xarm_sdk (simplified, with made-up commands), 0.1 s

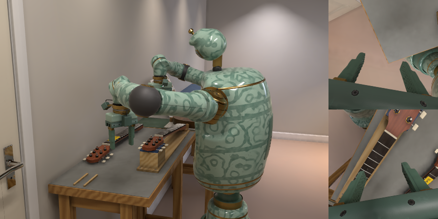R 359 -173 240, 0 0 -100, 70 71 0, 70. L 381 273 193, 1 0 -100, -60 -80 0, 70. Base. Camera -90 1447 606, 25 -94 -22, -97 -26 1
right.set_servo_cartesian([358.8, -173.4, 240.2, 179.9, -0.3, 135.3])
right.set_gripper_position(541)
left.set_servo_cartesian([380.7, 273.2, 192.8, -179.8, -0.2, -36.6])
left.set_gripper_position(541)
base.move(0.0, 0.0, 0.0)

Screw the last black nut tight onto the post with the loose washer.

right.set_servo_cartesian([358.9, -175.8, 240.0, 180.3, -0.2, 135.5])
left.set_servo_cartesian([381.1, 273.7, 192.4, -179.7, -0.3, -36.5])
